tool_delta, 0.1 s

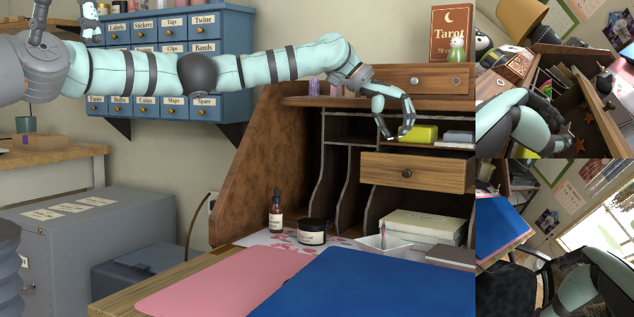R -190 -47 570, 0 100 0, 82 0 -57, 81, tips 13 -10 103, 18 89 104, 3 90 105. L 317 106 1021, 19 98 -7, -93 20 31, 17, tips 13 -21 104, 17 -49 105, 4 -52 105. Camera 1106, 0 15 99, 100 1 0

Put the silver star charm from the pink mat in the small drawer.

R500500500500500500500 L499498510498500495485t501492498i499505498m499503499
